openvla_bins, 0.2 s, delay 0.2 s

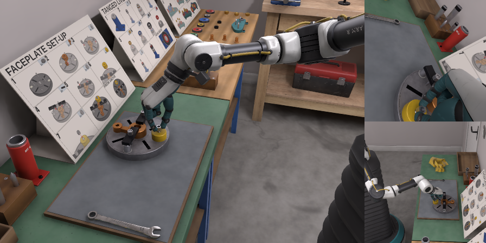R -64 11 930, 1 81 59, -90 26 -35, 1, tips 17 36 124, 17 59 126, 7 45 63, -10 43 56, -22 41 51. Base. Camera 633, 0 -81 -58

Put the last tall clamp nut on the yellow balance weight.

128 128 128 127 185 168 0 128 128 128 128 128 128 128 128 128 128 128 128 128 128 128 128 128 128
